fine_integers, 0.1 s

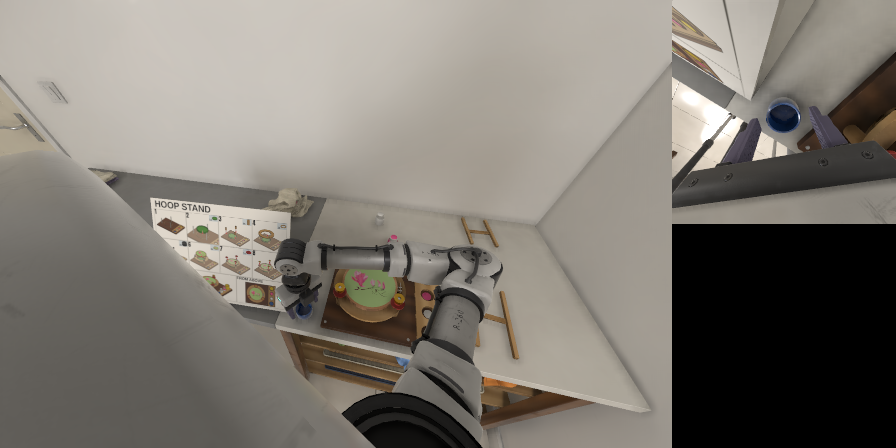R 426 316 37, 1 -1 -100, 98 -21 1, 68. Base. Camera 236 51 648, 58 45 -68, 61 -79 0
42640,31616,3686,24368,19602,81,6775,0,0,0

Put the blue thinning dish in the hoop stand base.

42560,31554,2486,24365,19613,92,6775,19,-7,0
